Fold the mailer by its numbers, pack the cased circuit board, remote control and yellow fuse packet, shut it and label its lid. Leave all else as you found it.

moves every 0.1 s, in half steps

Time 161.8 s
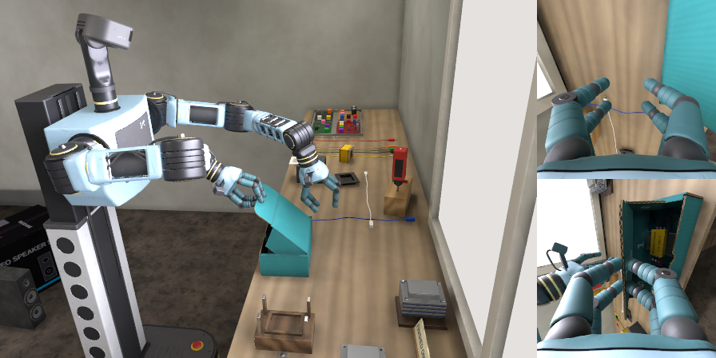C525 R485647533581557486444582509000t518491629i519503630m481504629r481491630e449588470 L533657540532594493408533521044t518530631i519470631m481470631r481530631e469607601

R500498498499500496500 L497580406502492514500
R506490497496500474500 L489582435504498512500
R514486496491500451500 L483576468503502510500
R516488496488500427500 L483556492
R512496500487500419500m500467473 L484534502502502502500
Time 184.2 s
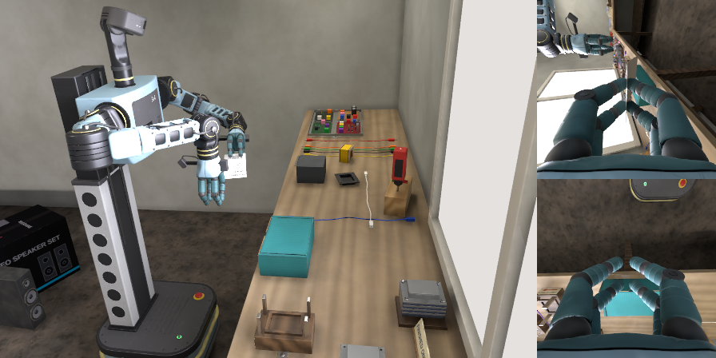C525 R452647537500600500519500598008t518488631i519512631m481512631r481489631e392586490 L463646616502524403499597524000t518506630i519494630m481494631r481505630e412628728

L451502420504546499500
L472500459
hold
hold
hold
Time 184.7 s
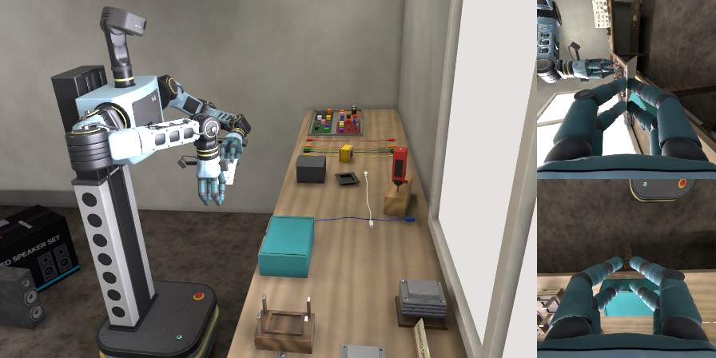C525 R452647537500600500519500598008t518488631i519512631m481512631r481489631e392586490 L456646606483526405504597525000t518506630i519494630m481494631r481505630e420635720

hold
B504497500
B512490500
B522480500
B531471500
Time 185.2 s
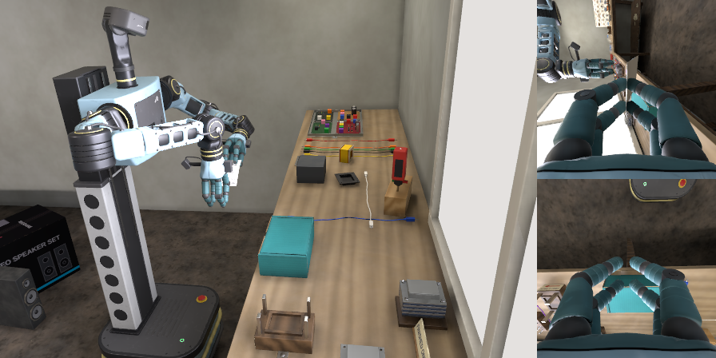C525 R457647531500600499519500598008t518488631i519512631m481512631r481489631e396586485 L461646600483525405504597525000t518506630i519494630m481494631r481505630e424635715

L503502490502500500500 B539465499
L501500494 B544461499
B546460499
B544461500
B541464499
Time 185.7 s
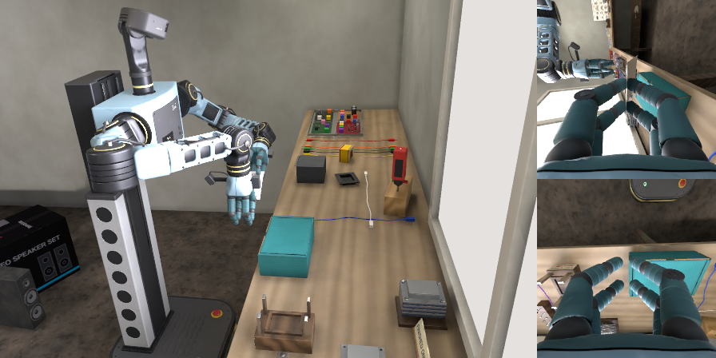C525 R477647505500600500519500598008t518488631i519512631m481512631r481489631e414586460 L481646574483526405504596526000t518506630i519494630m481494631r481505630e444635691

B535469499
B526476500
B516485500
Li500514493m500517491
hold
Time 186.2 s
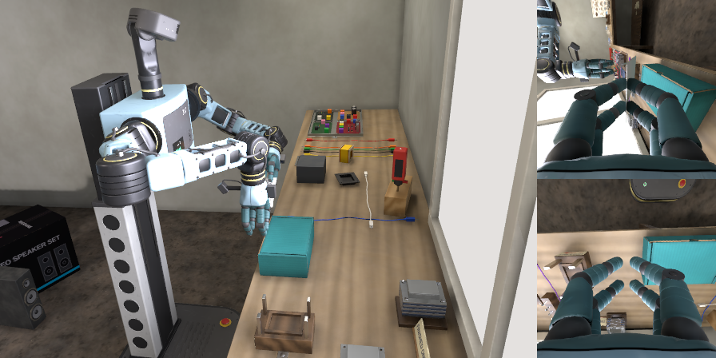C525 R484647494500600500520500598008t518488631i519512631m481512631r481489631e424586447 L489646563483526405505596526000t518506630i519494630m481494631r481505630e453634678

hold
hold
hold
hold
hold
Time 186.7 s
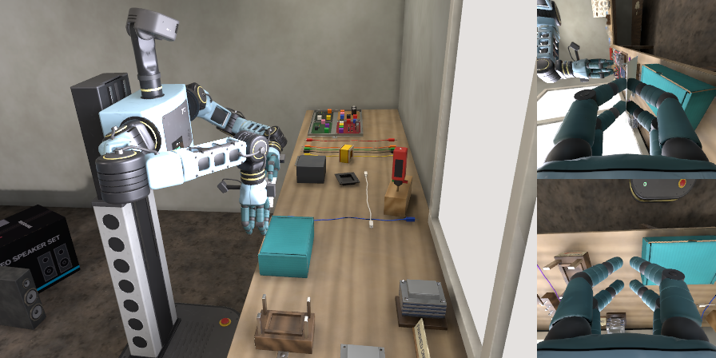C525 R484647494500600500520500598008t518488631i519512631m481512631r481489631e424586448 L489646564483526405505596526000t518506630i519494630m481494631r481505630e454635678

hold
hold
hold
R506500501502500500500 L503502494
R540506513514498498500 L526512466502500500500
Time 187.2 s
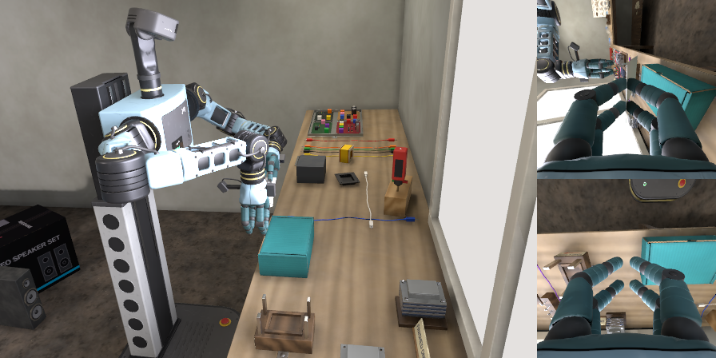C525 R485647494500600501520499598008t518488631i519512631m481512631r481489631e424586448 L489646563483526405505596526000t518506630i519494630m481494631r481505630e454635678

R577512528525496494500 L549522433504500499500
R590530550527496494500 L568532406506500499500
R580548568522498495500 L575536397508500499500
R552566588e580512539 L566540404510500497500
R531572595e576516542 L551542418514498496500
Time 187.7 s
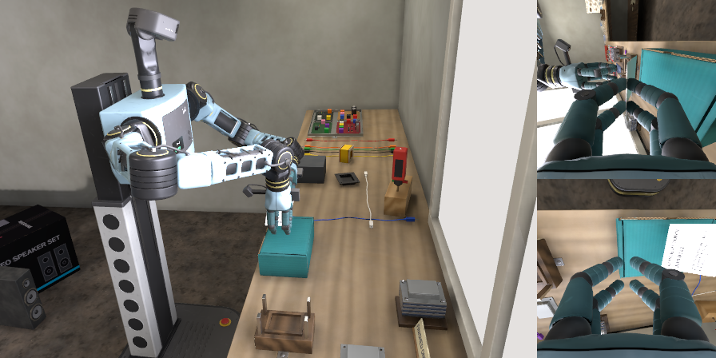C525 R500654505502599515518485597008t518488631i519512631m481512631r481489631e437588453 L502653546482530406505595529000t518506630i519494630m481494631r481505630e466642660

R512554573e555512533 L531548443518498496500
R504528542e529506518 L513552466522498495500
L502550482524498495500
L498542488527498494500
R498500502 L497534494535498493500
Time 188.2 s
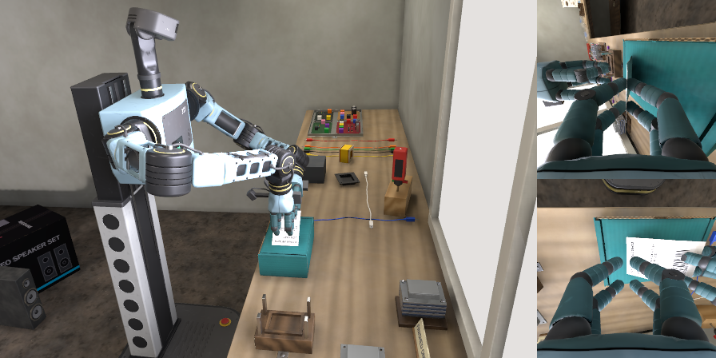C525 R501661514503599515518484597008t518488631i519512631m481512631r481489631e444589457 L506664538484546412508589545000t518506630i519494630m481494631r481505630e472641651

L498528498547500491500
L498524500555500490500
R499502504 L500520500557500488500
R500522516494500501500 L500514500553500489500
R502544528488500502500 L500510498547500490500m500517490r500487494
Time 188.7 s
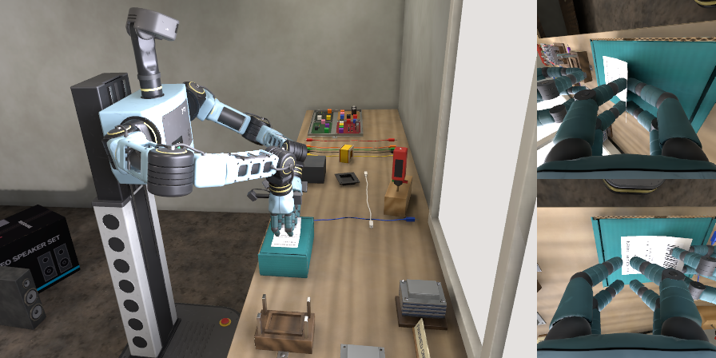C525 R502662515503599515518485597008t518488631i519512631m481512631r481489631e444589457 L506669538487573433513568572000t518506630i519494630m481494631r481505630e481633645

R504554532484500502500 L500506498535498493500
R504552526484500502500 L500504500524498495500
R500542516486500502500
R497534508490500501500 L498500500506500499500
R499526504494500501500
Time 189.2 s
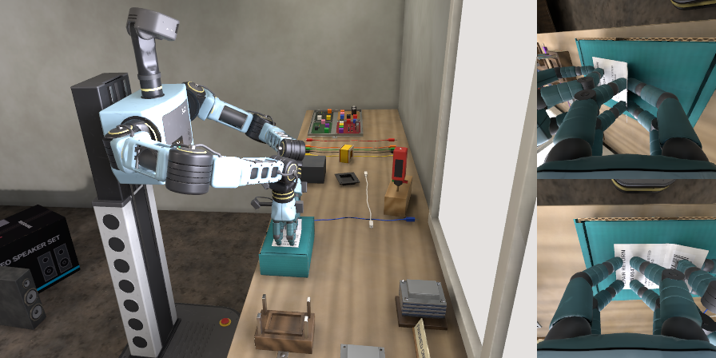C525 R502673519500600504518496598008t518488631i519512631m481512631r481489631e452592464 L506671538491584446515554583000t518506630i519494630m481494630r481506630e485629639

R498520502496500501500 L496498501
R498518500
R498516500r500498501
R498516500
Rm500500501r500497502 Lt500492496i500512494r500486493
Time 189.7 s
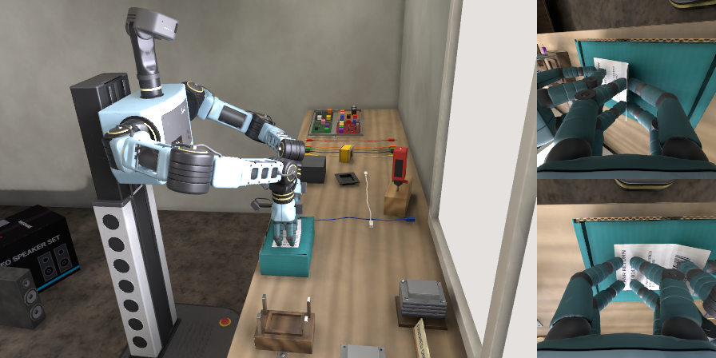C525 R503674519501600503518497598008t518488631i519512631m481512630r481490630e453592465 L506671538491584447515554583000t518507630i519495630m481495630r481506631e485629639

hold
R498516500500500502500r500497503
Rr500496503
Rt500499501
Rm500501501 Lt500496498i500506497m500509496r500493497
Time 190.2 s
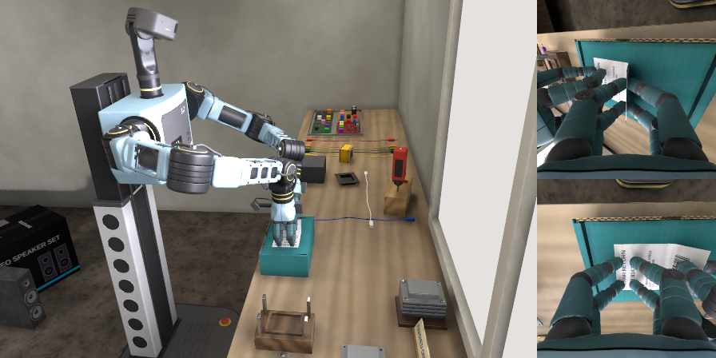C525 R502674519502600502518497598008t518488631i519512631m481512631r481489630e453592465 L506671538491584447515554583000t518506630i519495630m481494630r481506631e485629639

Rr500495503 Lt500500501i500499500m500501500r500500501
Lt500502500i500498500m500498500r500502500
Lt500504500i500496500m500496500r500504500
Rt501499501r500494503 Lt500507499i500492500m500492499r500508499
Rm500501502 Lt500508500m500493500r500508499
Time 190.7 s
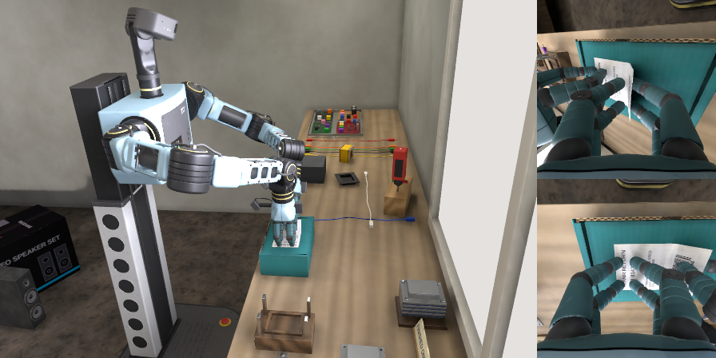C525 R503674519502600502518498598008t519488631i519512631m481512631r481489630e453592465 L506671538491584447515554583008t518513631i519489631m481489630r481512631e485629639

Rr500494504 Lt500507500r500507499
Lr500504499
Rm500502501r500493503 L501498504502500500500t501503500
Rr500493503 L501498510508500499500t500497499i500505498m500505498r500494498
L502498514516500496500t500489496i500515494m500515494r500483494
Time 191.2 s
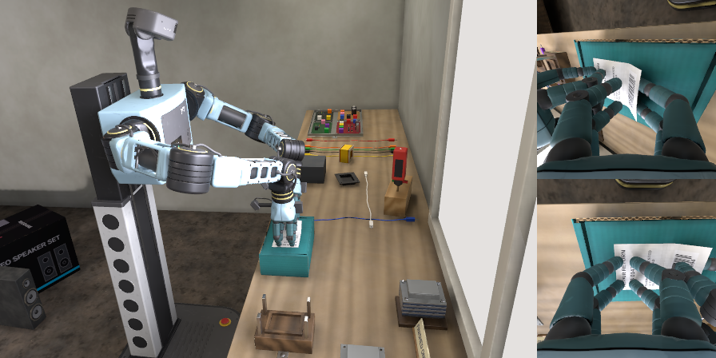C525 R503674519502600502518497598008t519488631i519512631m481511631r481489631e453592465 L506671538491585448515553583015t518518631i519486630m481487630r481517631e485629638

Rm500503501 L503498520525500494500t500482493i500525488m500525488r500473488
Rt500498500r500492503 L505496524531500494500t500484492i500523487m500523487r500475487
L506494527535500493500t500493497i500510495m500511494r500487493
Rt499497500r500490503 L506494531535500493500t500498499i500504498m500506497r500493497
Rt499499500m500499500r500489504 L505494534534500495500t500501500i500501500m500502499r500498499
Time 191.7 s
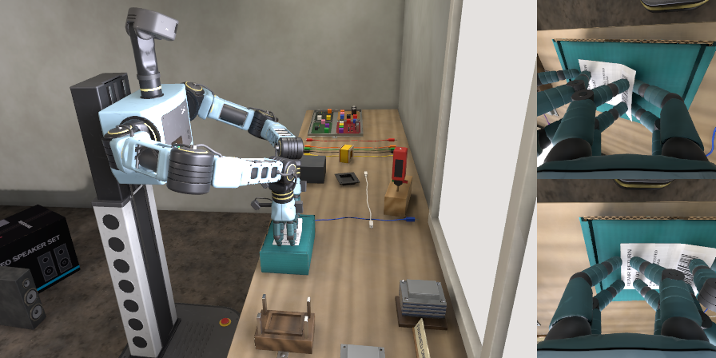C525 R503674520503600504517496598009t519487631i519512631m481519632r481489631e453592465 L507672542495595468517532593000t518509628i519496627m481495628r481508629e488624634

Rt500501500m500496500r500491503 L505494538528500496500t500503501i500498501m500499500r500501500
Rt500501500m500491499r500491503 L506494542520500497500t501504501i500497501m500498501r500503500
Rm500487498 L509492547508500499500t501505501i500497501m500498501r500505501
Rm500484498 L509488551496500501500t500505501i500497501m500498501r500506501
Rm500482497 L509488547490500501500t500505501i500497501m500498501r500506501
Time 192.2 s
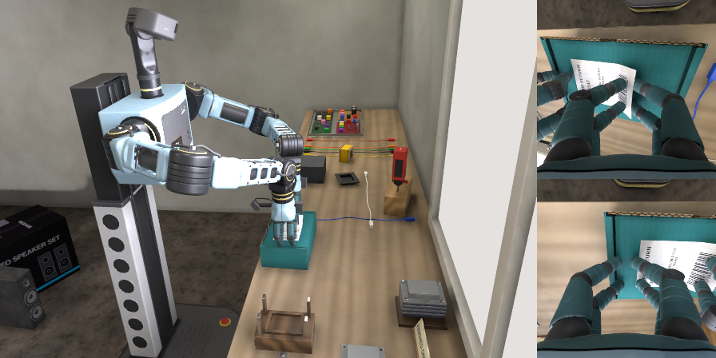C525 R503674520503600505517495598008t519488631i519512631m481521633r481488632e453593464 L508672550495597476518525595004t518512630i519492629m481491629r481509630e489622635

R495518495m500482496r500490502 L507488533i500496502m500497501r500506501
Rm500481495r500493501 Lt500504501m500497501
Li500497501m500497501
Lm500499501r500501500
Rm500501500 Lt500498500i500503499m500504499r500495498
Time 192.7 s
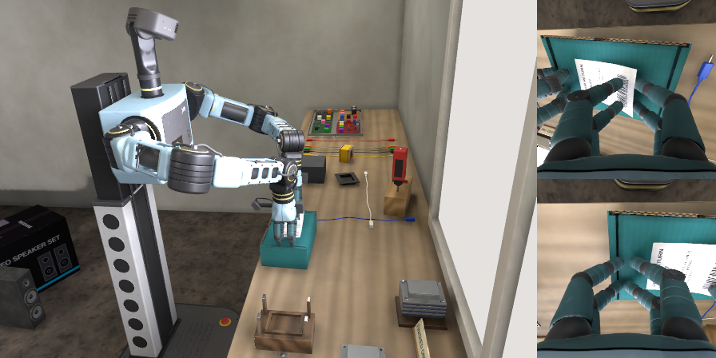C525 R503674520502600503517497598006t519490630i519512631m481503629r481488631e453593465 L509670553495596473517527595012t518516630i519488630m481488630r481515631e488622640

Rt500497501m500507502 Lt500495498i500508497m500508497r500491496
Rm500508503r500493503 Lr500492497
Rt500496502m500507502 L498502498t500496499i500505499m500504499r500496499
Ri500499501m500508502 L497502496t500500501i500500501m500501500r500500501
Rt500495502m500509503 Lt500502501i500497501m500500501r500502501
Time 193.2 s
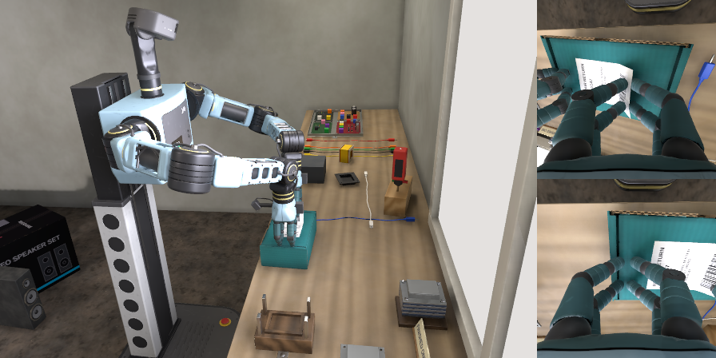C525 R503674520501600503518497598006t519490630i519513631m481508630r481488631e454593465 L508670553495596473517527595002t518511630i519494629m481492629r481509629e488622640

Rm500509503 Li500497501m500499501r500503501
Rm500508503 Lt500501501r500501501
Rt500494502m500509503 Lr500501501
Rm500509503 Li500499501r500501501
Rm500509503 Lm500499500
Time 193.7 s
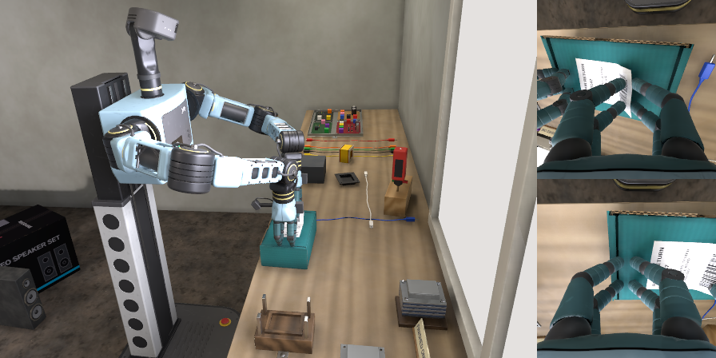C525 R503674520501600503518497598006t519490631i519512631m481510630r481488631e454593465 L508670553495596473517527595006t518513631i519491630m481491630r481511630e488622640

Rt500493502m500510503 L500500500500502500500m500499500
L502500502502504500500t500501500i500498500m500498500r500501500
Rm500510503 L503502504504504499500t500512500i500486500m500486500r500512500
Rt500493502 L503502506i500486500m500485500r500513500
Rt500492502m500510503 L501502506506502499500i500488500m500488500
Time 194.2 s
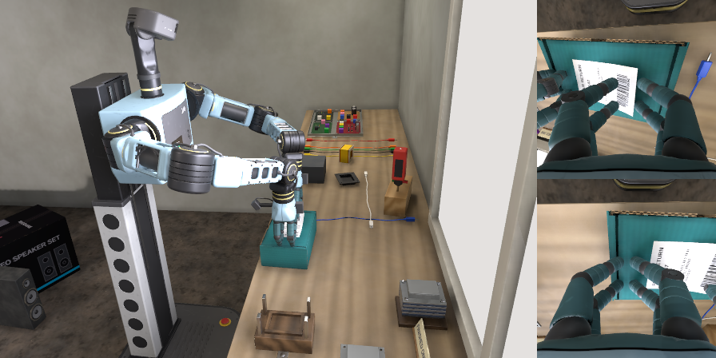C525 R503674520501600503518497598006t519489631i519512631m481511630r481488631e453593465 L509671554495597475519526595027t518523631i519480630m481479630r481521631e488622640

Rm500510504r500493503 L501502508508500497500m500494500
L501502508510500497500i500497501m500497501
Rm500511504 L501502508510500499500
Rt500492503 L501502506510500499500
L501502504508500499500
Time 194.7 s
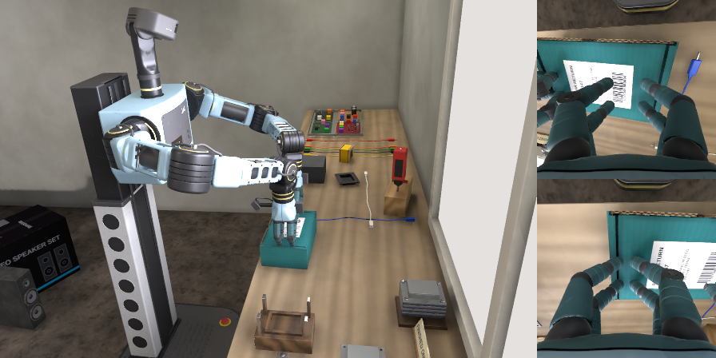C525 R503674520502600503518497598007t519489631i519512631m481511631r481488632e453593465 L509671556496598481520519596034t518525631i519475631m481475631r481525631e489621639

Rt500491503 L500500502506500499500
L500500500
Rm500511504r500492502
Rm500512504
hold
Rt500490503i500500499
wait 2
R495498495m500513504 L506488529482500504500t500496501i500506500m500505500r500496501
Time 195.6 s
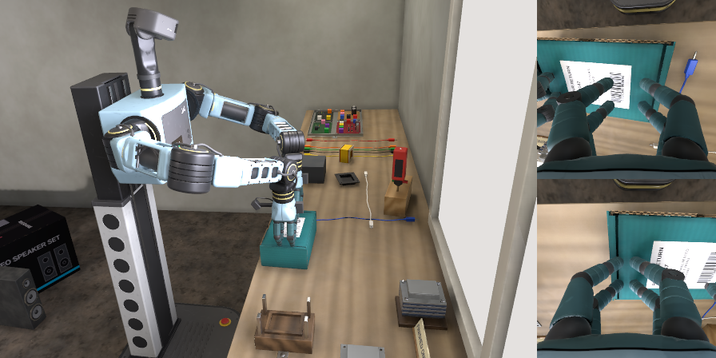C525 R503674520502600503518497598007t519489631i519512631m481511631r481488631e453593465 L509671556496598483520518596034t518525631i519475631m481475631r481525631e489621638

R496484499r500492501 L513480563463500507500
R502474528500502502500t500490502r500493501e514486516 L518486590445500512500t500495500i500506500m500505500r500496500
R508470561502504500500t500495501r500499500e531486536 L520504598439500512500t500494500i500505500m500505500r500494500
R510480575t500504499m500494498r500505499e539490545 L519528592449500509500t500498499i500502499m500502499r500498499
R509500567500502500500t500508498m500490497r500506499 L517550578462500505500t500491497i500513496m500512496r500487496
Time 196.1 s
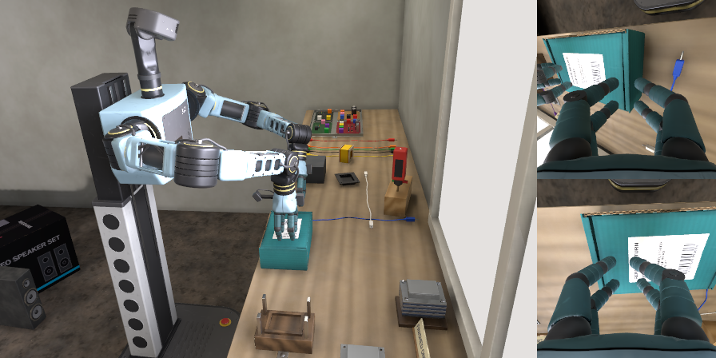C525 R504670527501600503520497598016t518480633i519512631m481522634r481483632e457590469 L513671571489587451518550585019t518518631i519483631m481481631r481519631e478624663

R506518546t500508498m500490497r500505499 L510564547480500503500t500498500i500501500m500503500r500497500
R503526524r500503499 L502568518t500494498i500509497m500509497r500491497
R501526508500500500500 L497552492t500502502i500496502m500497502r500503502
R498524502 L493532481t500502501
R499514506 L494514483i500495502
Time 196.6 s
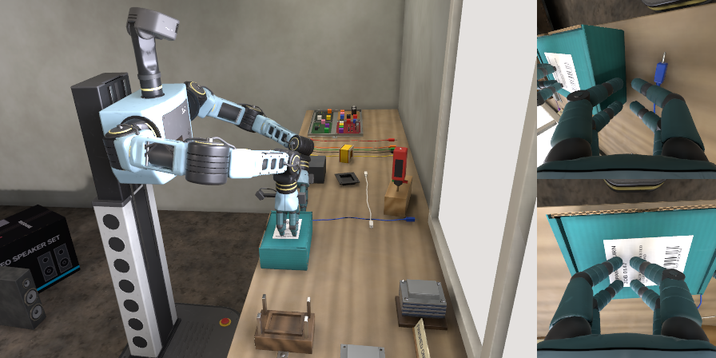C525 R505674533501600503520497598008t518488631i519512631m481513631r481488631e461592474 L514682575488582444517557580012t518515631i519487631m481486630r481514630e473628666

R500512514
R504510526500500502500 Lr500501500
R505510538498500502500
R509510549r500504501
R508510557
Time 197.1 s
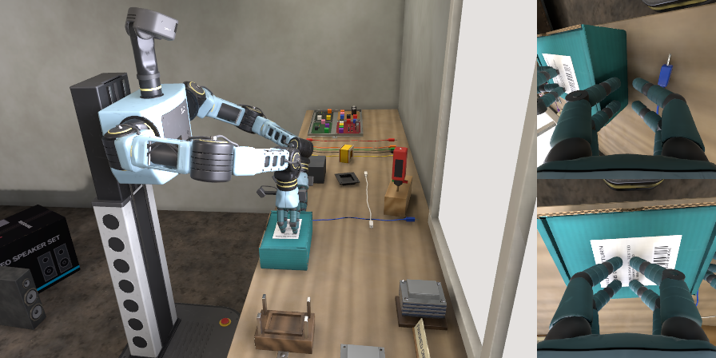C525 R506674537501600501521499598008t518488631i519512631m481511631r481485631e464593479 L513683574488582444517557580015t518516631i519485631m481484631r481516631e474628665

R508512561500498502500r500505501
R508512561500498502500e526512557
R510512559r500506500e524510555
R509512553r500508499e519508548 L500500500
R506512542
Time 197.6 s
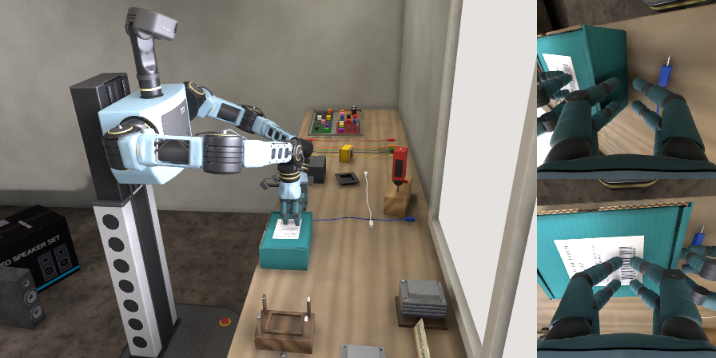C525 R509673549501600499521501598008t518488631i519512631m481512631r481484632e469593490 L513683574489582444517557580015t518516631i519485631m481484631r481516631e474628665

R502510528r500509499 L500500502
R500490516r500509499 L501498508
R499470508r500508499 L502496516
R499466504r500504499
Rr500497500
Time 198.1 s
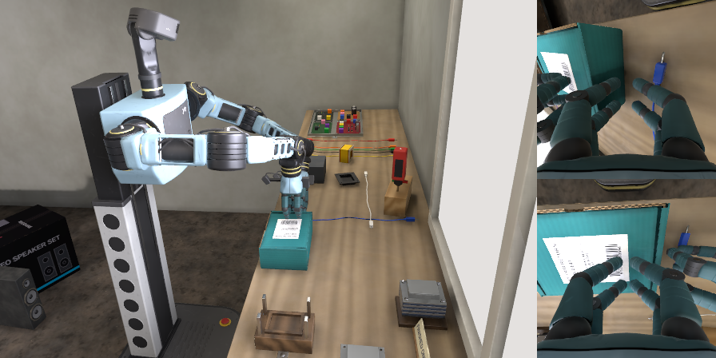C525 R510671553501600500520500598008t518488631i519512631m481512631r481493631e469593492 L514683576488582444517557580015t518516631i519485631m481484631r481516631e473628667

Rr500495500
L498498500
hold
hold
hold
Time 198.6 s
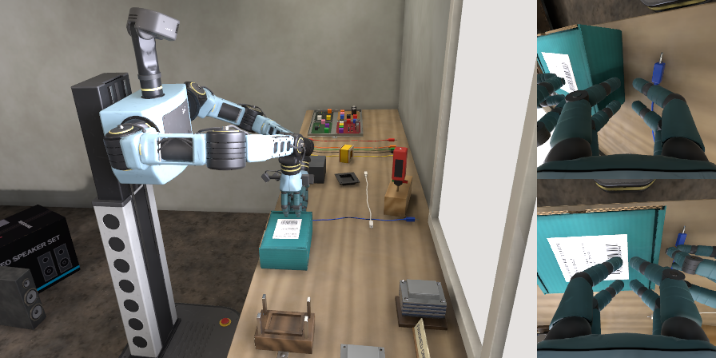C525 R509669553500600500520500598008t518488631i519512631m481512631r481488631e469592491 L514682576488582444517557580015t518516631i519485631m481484631r481516631e473628667

hold
R497500496 L496500501
hold
R497500496
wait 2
R484460470t500488500i500512501m500512500r500488500 L497458519t500512500i500488500m500489500r500512500
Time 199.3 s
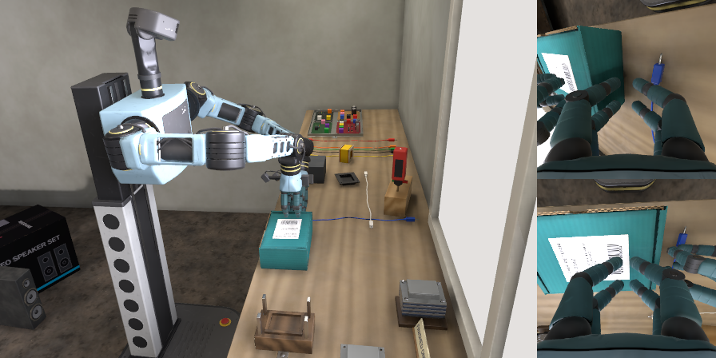C525 R509669553500600500520500598008t518488631i519512631m481512631r481488631e469592491 L514682577488582444517557580015t518516631i519485631m481484631r481516631e473628667

R470428442t500477500i500524501m500524500r500476500 L491420538502498498500t500524500i500476500m500477500r500524500
R449420410499500496500t500477500i500524500m500524500r500476500 L469398551519496489500t500525500i500475500m500475500r500525500
R433436394497498492500e433456392 L441400553537494479500
R423458381497498490500e416464386 L418408552555492472500
R418470376496498488500e402476388 L408414551564488467500
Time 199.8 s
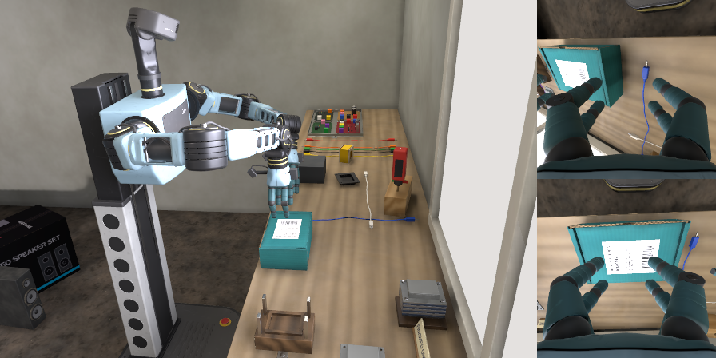C525 R500657536505600500519499598058t518463632i519537631m481537631r481464631e458584472 L506665586498591458519541589068t518543631i519459632m481459632r481541631e470617676

R416476374496498488500e386492389 L406416551568488464500
R414478375496496488500e368502393 L412420550564488465500
R414480375496496488500e354512405 L438444537547490475500
R414480377496496488500 L469468522526494486500
R414480377
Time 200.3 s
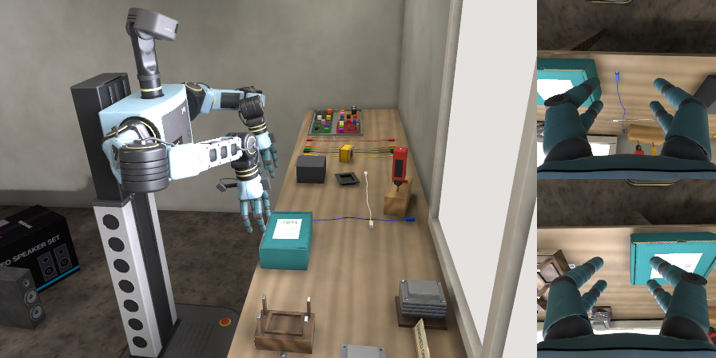C525 R483652509515599499517499599059t518462631i519538631m481538631r481463631e430584450 L492651596520598495516502599069t518543631i519458631m481457631r481543631e476611673

R420480386500498498500 L496496503
R442488419500498502500
R468494456
hold
hold
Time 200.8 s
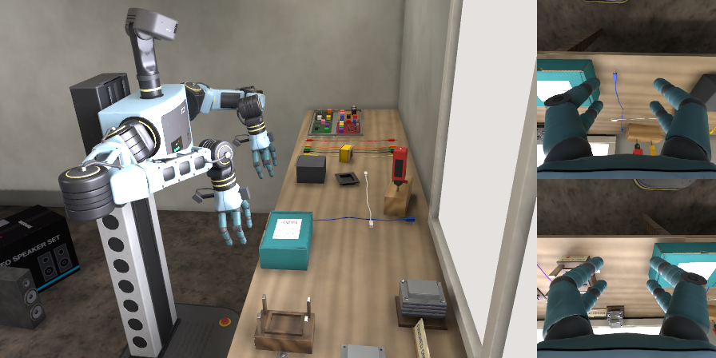C525 R472650494516599499516498599059t518462631i519538631m481538631r481463631e406592444 L491651596520598497516500599069t518543631i519458631m481457631r481543631e476611672

R498498502498500502500
hold
R496498501
hold
R498500500 L498500502
L499500504
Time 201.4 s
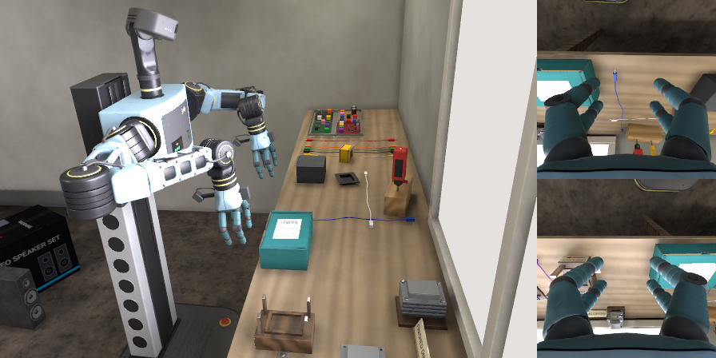C525 R472650494515599499516499599059t518462631i519538631m481538631r481463631e407592444 L491651596520598497516500599069t518543631i519458631m481457631r481543631e476611672

hold
hold
hold
hold
hold
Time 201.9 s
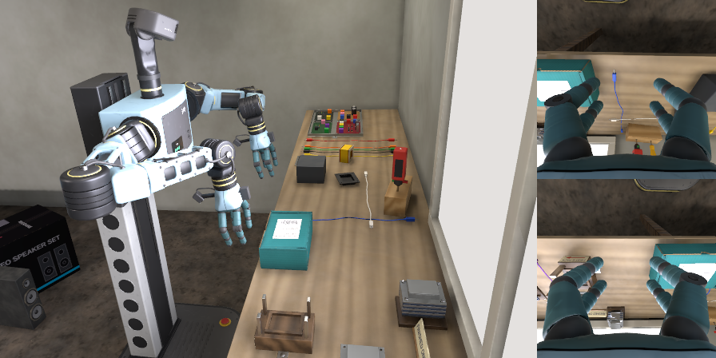C525 R472650494515599499516499599059t518462631i519538631m481538631r481463631e407592444 L491651596520598497516500599069t518543631i519458631m481457631r481543631e476611673

hold
hold
hold
hold
hold
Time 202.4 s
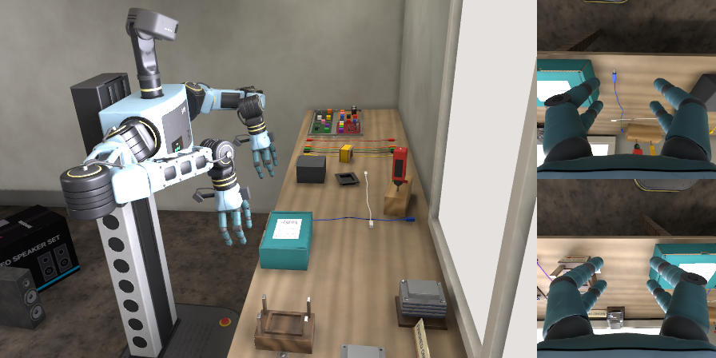C525 R472650494515599499516499599059t518462631i519538631m481538631r481463631e407592444 L491651596520598497516500599069t518543631i519458631m481457631r481543631e476611673

done
